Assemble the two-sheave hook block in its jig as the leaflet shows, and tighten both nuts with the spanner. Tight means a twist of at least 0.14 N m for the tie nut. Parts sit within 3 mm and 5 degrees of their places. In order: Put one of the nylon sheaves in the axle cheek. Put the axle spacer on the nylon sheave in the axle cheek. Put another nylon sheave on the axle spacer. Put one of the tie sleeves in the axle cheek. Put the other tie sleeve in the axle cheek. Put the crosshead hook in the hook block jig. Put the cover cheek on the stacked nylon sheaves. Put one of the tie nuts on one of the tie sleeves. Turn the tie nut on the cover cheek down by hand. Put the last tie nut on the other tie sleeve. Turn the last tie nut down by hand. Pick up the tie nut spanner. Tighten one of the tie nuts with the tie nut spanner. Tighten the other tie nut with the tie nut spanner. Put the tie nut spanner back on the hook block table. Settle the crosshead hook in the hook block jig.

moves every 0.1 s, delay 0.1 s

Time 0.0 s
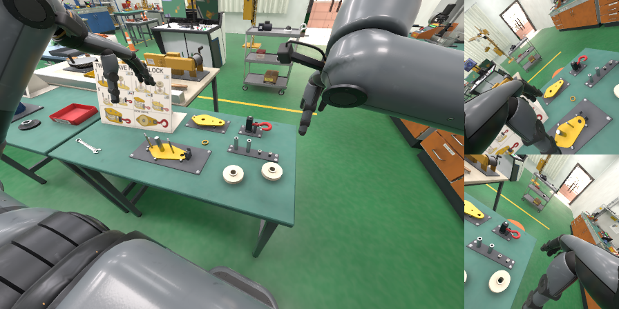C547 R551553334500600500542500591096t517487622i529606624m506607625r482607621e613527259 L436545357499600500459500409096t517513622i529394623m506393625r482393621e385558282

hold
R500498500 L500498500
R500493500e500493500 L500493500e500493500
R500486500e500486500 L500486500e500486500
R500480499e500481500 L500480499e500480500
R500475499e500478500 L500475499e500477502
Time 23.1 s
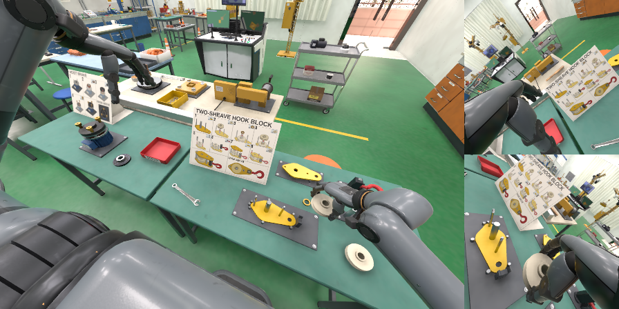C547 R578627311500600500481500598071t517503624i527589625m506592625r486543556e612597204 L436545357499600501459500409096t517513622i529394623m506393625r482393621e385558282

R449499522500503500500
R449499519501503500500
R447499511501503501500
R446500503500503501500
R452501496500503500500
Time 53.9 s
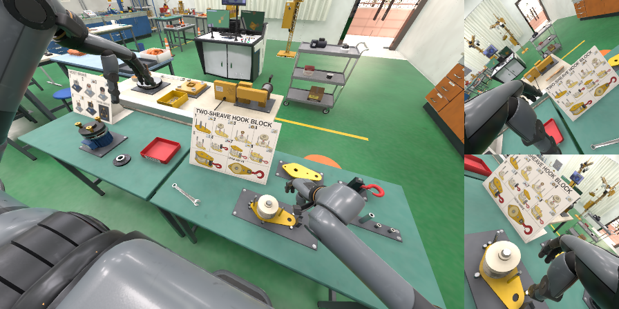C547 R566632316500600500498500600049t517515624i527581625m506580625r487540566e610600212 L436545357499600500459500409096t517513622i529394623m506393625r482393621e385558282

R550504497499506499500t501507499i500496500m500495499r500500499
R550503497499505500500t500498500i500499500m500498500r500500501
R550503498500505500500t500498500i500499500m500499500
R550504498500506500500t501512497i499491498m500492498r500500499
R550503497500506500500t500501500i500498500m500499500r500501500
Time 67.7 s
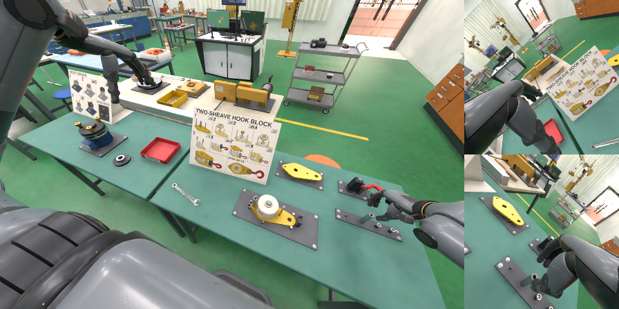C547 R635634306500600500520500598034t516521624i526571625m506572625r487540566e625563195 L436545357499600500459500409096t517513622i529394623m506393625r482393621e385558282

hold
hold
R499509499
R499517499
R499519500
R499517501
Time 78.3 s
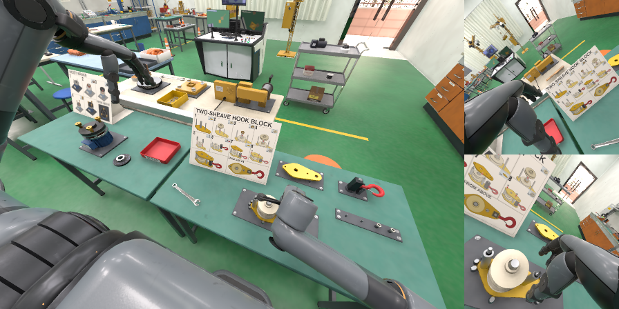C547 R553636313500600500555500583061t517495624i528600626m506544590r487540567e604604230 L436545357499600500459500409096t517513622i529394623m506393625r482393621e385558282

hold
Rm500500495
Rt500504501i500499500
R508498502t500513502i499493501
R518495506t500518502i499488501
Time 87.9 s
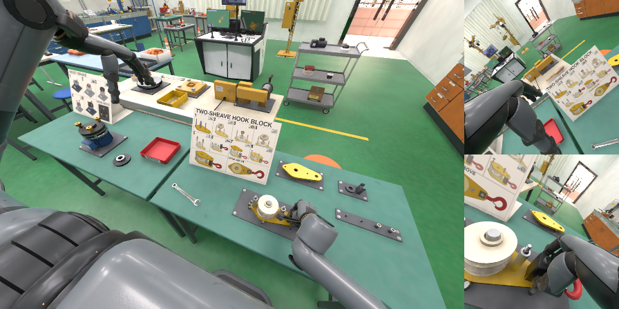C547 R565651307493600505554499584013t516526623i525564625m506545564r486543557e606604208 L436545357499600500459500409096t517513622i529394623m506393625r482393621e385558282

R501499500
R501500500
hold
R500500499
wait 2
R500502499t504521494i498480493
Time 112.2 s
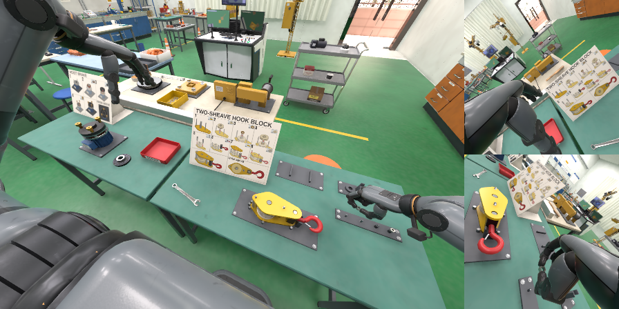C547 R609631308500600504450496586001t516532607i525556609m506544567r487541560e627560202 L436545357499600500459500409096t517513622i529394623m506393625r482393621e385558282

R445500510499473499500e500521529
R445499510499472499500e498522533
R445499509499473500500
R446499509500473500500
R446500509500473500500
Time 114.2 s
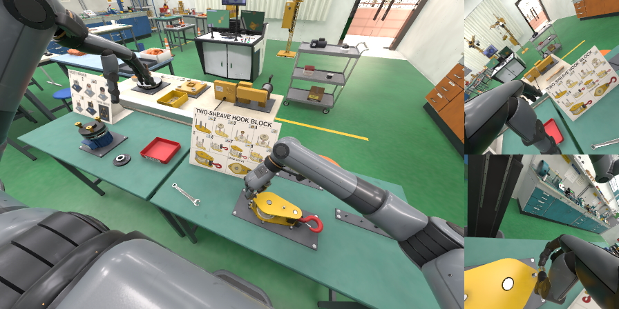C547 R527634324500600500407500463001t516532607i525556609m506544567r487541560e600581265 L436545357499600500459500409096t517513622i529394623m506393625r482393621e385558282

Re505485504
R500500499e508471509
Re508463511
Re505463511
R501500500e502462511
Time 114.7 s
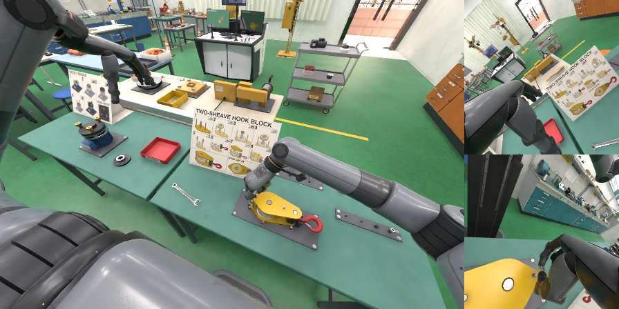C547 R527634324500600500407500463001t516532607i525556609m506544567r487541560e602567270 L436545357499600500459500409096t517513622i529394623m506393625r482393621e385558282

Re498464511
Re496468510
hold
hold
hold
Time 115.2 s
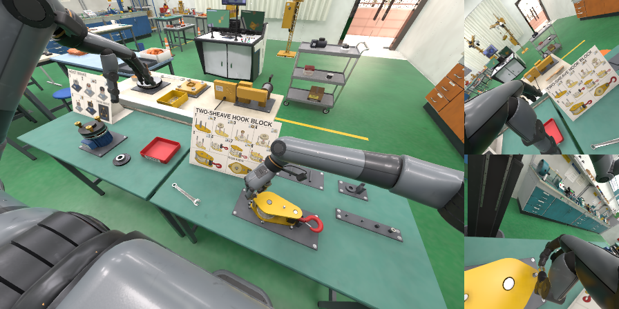C547 R527633324500600500407500463001t516532607i525556609m506544567r487541560e602554273 L436544357499600500459500409096t517513622i529394623m506393625r482393621e386558282

hold
R501504500e498500501
R502508500e498502501
R503509500e499504500
R502509500e500505499
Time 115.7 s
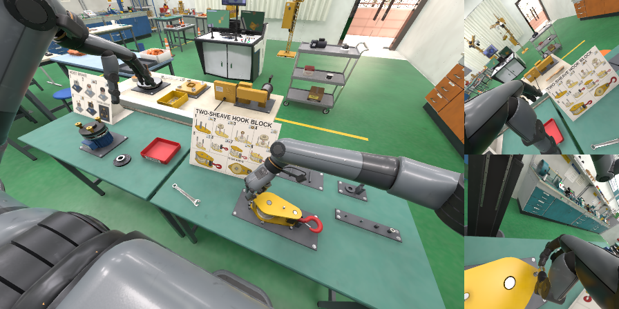C547 R527636324500600500407500463001t516532607i525556609m506544567r487541560e601556274 L436546357499600500459500409096t517513622i529394623m506393625r482393621e385559282

R501506500e499501501
R499504500e498501502
R498502500
R498502500
R499502500
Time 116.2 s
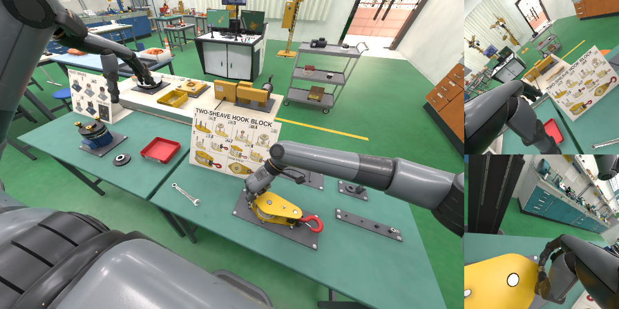C547 R527638324500600500407500463001t516532607i525556609m506544567r487541560e601556274 L436545357499600500459500409096t517513622i529394623m506393625r482393621e385558282

R499501500
R499501500t502503499i500496498r500500499
hold
R500502500
R500502501
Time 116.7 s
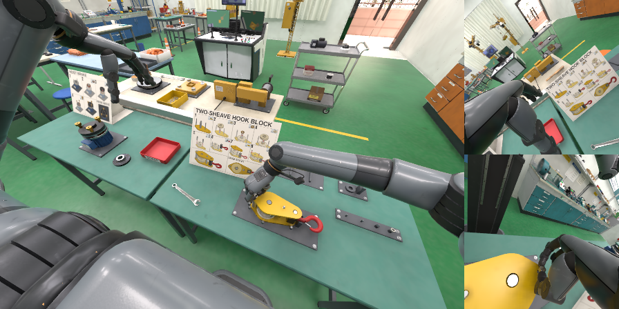C547 R527639324500600500407500463002t517532607i525556609m506544567r487541559e600556274 L436545357499600500459500409096t517513622i529394623m506393625r482393621e385558282

R500502500
hold
R500500499
hold
hold
R500501500500506500500
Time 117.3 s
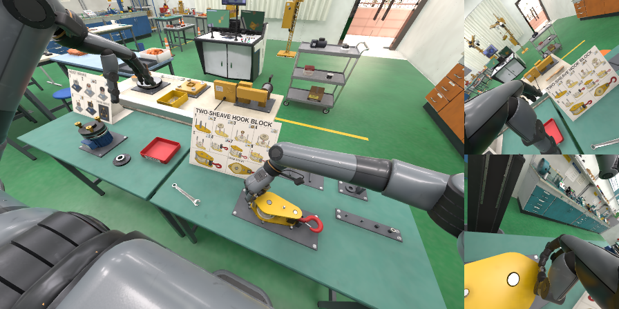C547 R527639324500600500407500463002t517531607i525555608m506544567r487541559e600557274 L436545357499600500459500409096t517513622i529394623m506393625r482393621e385558282

R501501501500514500500
R501501502500529500500
R502501502500541499500e516474489
R502500501500536500500e509466495
R502500500500525501500
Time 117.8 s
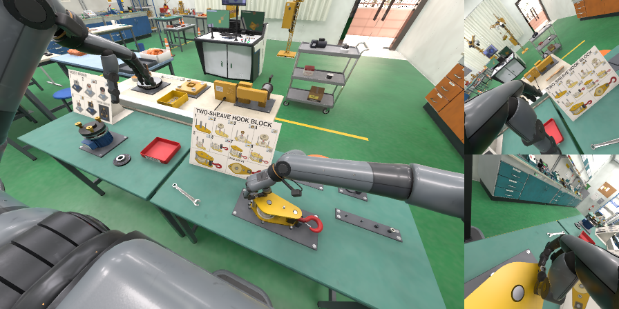C547 R527640325501600500401501514002t517531607i525555608m506544567r487541559e606548271 L436545357499600501459500409096t517513622i529394623m506393625r482393621e385558282

R502501500500518500500
R502501501501516500500e493472504
R502501501501516500500e492476504
R501501499500516500500
R500501499499518500500
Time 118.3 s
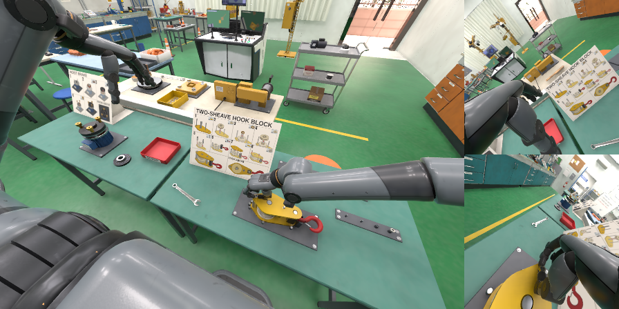C547 R528639325501600500410500544002t517532607i525556608m506544567r487541559e605537271 L436545357499600500459500409096t517513622i529394623m506393625r482393621e386558282

R500501500500524501500
R502500500501531500500
R502499500501535500500
R502500501501543500500
R503500501501550499500e494550488
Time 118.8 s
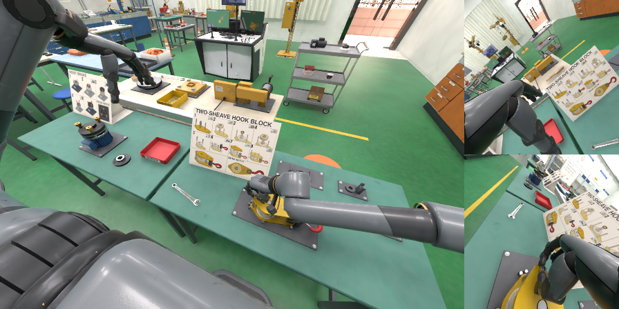C547 R528640325500600499449501586002t517532607i525556609m506544567r487541559e614565258 L436545357499600500459500409096t517513622i529394623m506393625r482393621e385558282

R503499500501553499500
R503500500501554499500e475538508
R502500499500554499500
R502499499500551499500
R502499499500540499500e468525511
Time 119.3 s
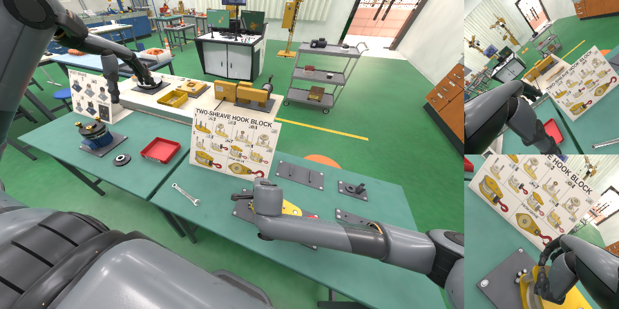C547 R529640324499600500541501591002t517531608i525556609m506544567r487541559e601585261 L436545357499600500459500409096t517513622i529394623m506393625r482393621e385558282

R502500499500527498500
R502500499500513498500
R501499499500504499500
hold
R501500500
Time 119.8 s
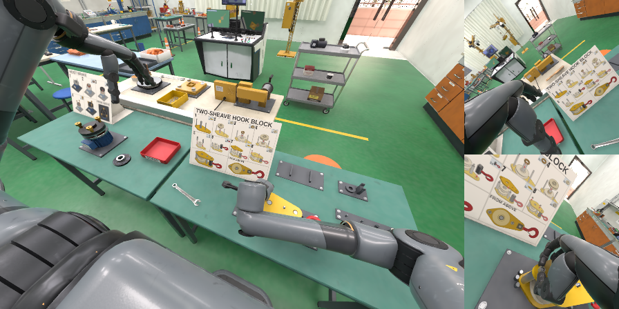C547 R529640324500600500562500578002t517531608i525555609m506544567r487541559e595590263 L436545357499600500459500409096t517513622i529394623m506393625r482393621e385558282

Rt500503499i500498499
R500499499t500501500i500499500
R499499499500498500500t500499500i500501500
R499500499500495500500t500498500i500501500
R500500499500491500500t500497500i500502500
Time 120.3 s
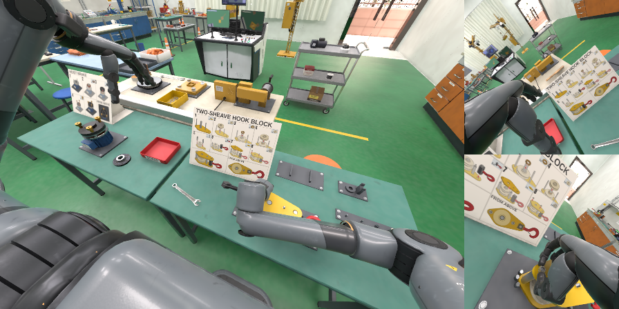C547 R529640324500600500560500580004t517530608i525557609m506544567r487541559e595589263 L436545357499600500459500409096t517513622i529394623m506393625r482393621e385558282

R500500499500484500500t500497500i500502500
R500500500500475501500t500494500i501508499m500500502r500500502e521482495
R500500501500461501500t500497500i501510499m500500504r500499504
R500500502500450500500t500499500m500500506r500499505
R500501502500445500500i500503500m500500505r500499505e531463488
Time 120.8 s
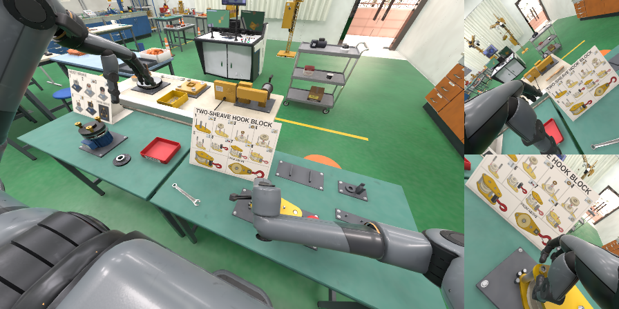C547 R529640324501600500506500600013t517525608i526567609m506544571r487540563e607579259 L436545357499600500459500409096t517513622i529394623m506393625r482393621e385558282

R499501501500444501500t500501500i500499500
R498501500499444501500m500500502r500500502e514450505
R499501500499448501500
R501500502500463501500
R501500502500477502500
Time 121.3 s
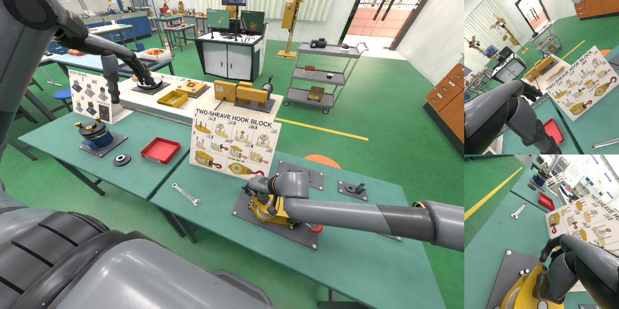C547 R528640325501600500425501566011t517527607i526566608m506543575r487540566e613554262 L436545357499600501459500409096t517513622i529394623m506393625r482393621e385558282

R500500500500483501500
R500500499500485500500
R500501499499485500500
R501501501499485500500e473463520
R502501503500485499500t500499501
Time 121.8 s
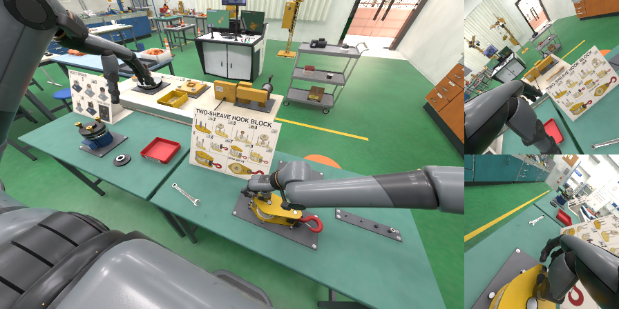C547 R528640325500600500409500541011t517527607i526566608m506544575r487540566e603536272 L436545357499600501459500409096t517513622i529394623m506393625r482393621e385558282

R499501500500480499500e502517501
R499500498500473500500t499498501
R500500498499470501500e505539498
R500500499499467501500
R498500499499457500500t500499501e482528513
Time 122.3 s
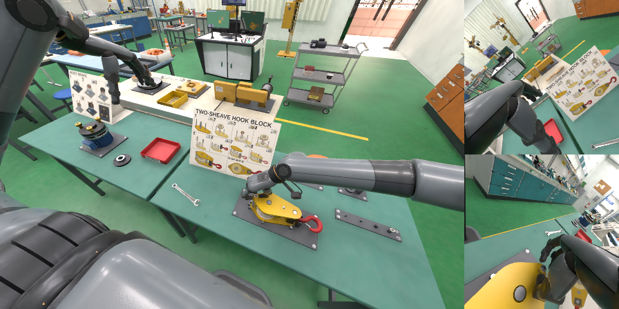C547 R527640325500600500400500494012t517526608i526566608m506544575r487540566e603550272 L436545357499600501459500409096t517513622i529394623m506393625r482393621e385558282

R498501499500448500500
R499500499500444500500e462519523
R500501498499444499500
R501501498499444499500e455506520
R501501498500444499500
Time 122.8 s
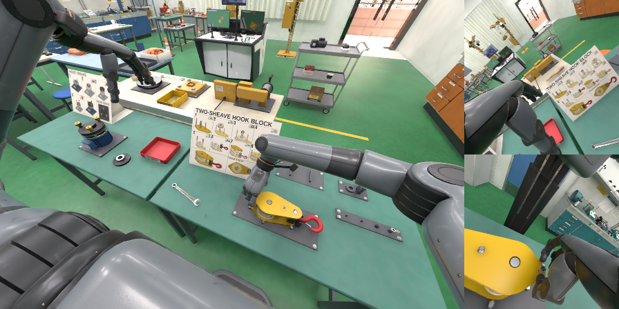C547 R527640324499600500451500413012t518526608i526566608m506544575r487540566e585558283 L436545357499600500459500409096t517513622i529394623m506393625r482393621e385558282

R501501498500444499500t499499501e462499512
R501501498500444499500
R502501498500444499500e474494507
R503501499500448499500
R503501499501461498500
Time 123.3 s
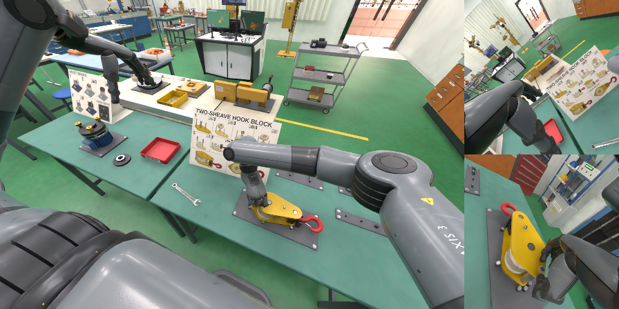C547 R528640323499600500547500412012t517527608i526566608m506544575r487540566e570557288 L436545357499600500459500409096t517513622i529394623m506393625r482393621e386558282

R501501499501475499500
R501501500500488499500
hold
Rt499499500
hold
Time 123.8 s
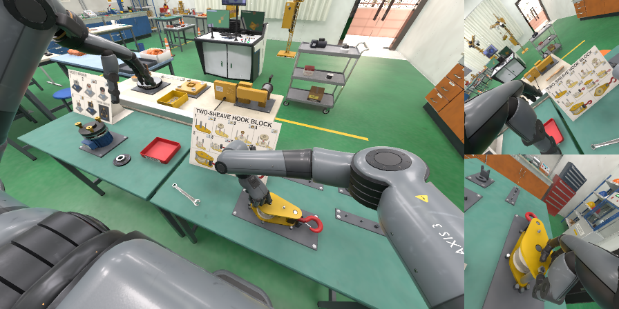C547 R528640323500600499566500425012t517527607i526566608m506544575r487540566e569556288 L436545357499600500459500409096t517513622i529394623m506393625r482393621e385558282

Rt500503500i500497500
R499500501501501500500t500504500i500496500
R499499502501502500500i499496500
R499499502500502500500t500503500i500496500
R500499501500503500500t500502500i500496500
R500500500500504500500t500502500i500496500
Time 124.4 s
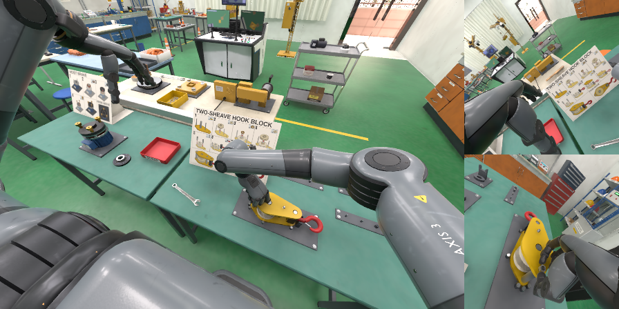C547 R528640323500600500564500423005t517531608i525560609m506544575r487540566e569556288 L436545357499600500459500409096t517513622i529394623m506393625r482393621e385558282

R500500500500506500500t500502500i500496500e498498501
R500500499500511500500t500503500i500498500
R500500500500521500500t500500499
R499500501500537500500t501502498i500497498m500500498r500500498
R499501501500550500500t501504497i500495497m500500497r500500497e517507495
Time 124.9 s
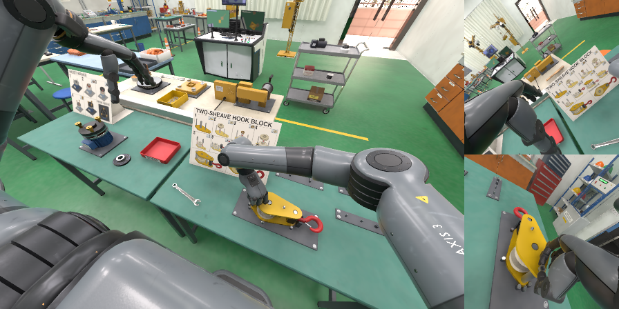C547 R527640323500600500534500406002t517532607i525558609m506544574r487540566e571558288 L436545357499600500459500409096t517513622i529394623m506393625r482393621e386558282

R500501501500555500500
R499500501500556500500t501506499i500495498m500500497r500500497e533502490
R499499501500556501500m500500497r500500497
R500500501500556501500m500500497e544497482
R501500501500557501500m500500497r500500497
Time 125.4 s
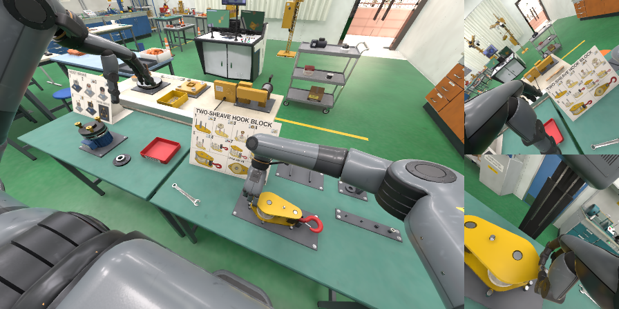C547 R527640324501600500436501423001t517533607i525557608m506544570r487540561e588559281 L436545357499600500459500409096t517513622i529394623m506393625r482393621e385558282

R501500501500557501500t501505498i499495498m500500497e544488476
R501501501500556501500
R501501500500550501500m500500497r500501498e527473482
R500500500500535501500
R500500499500522500500
